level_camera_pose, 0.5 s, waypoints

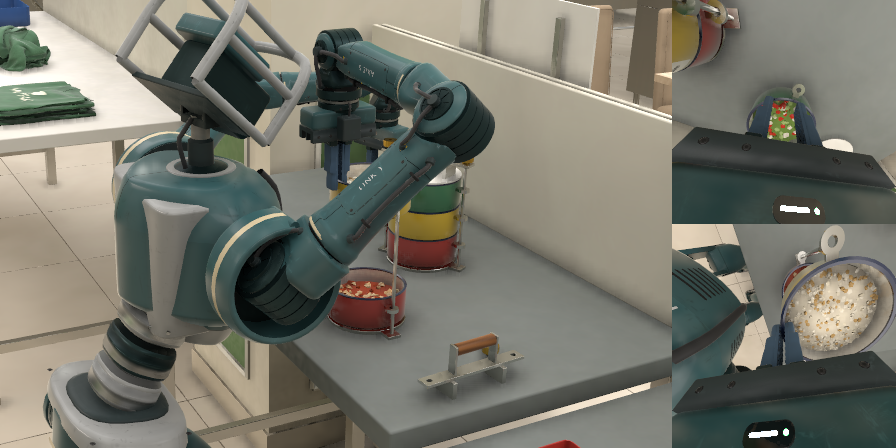R 15 514 1555, 1 100 0, 87 0 49, 5. L 107 663 2016, 0 100 1, -70 -1 71, 30. Base. Camera 1584, 1 35 94, 100 -3 0
R504629639501600500587500549005 L527666754500600501430499571030 B500500500

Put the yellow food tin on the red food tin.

R504647639502600501587498549000
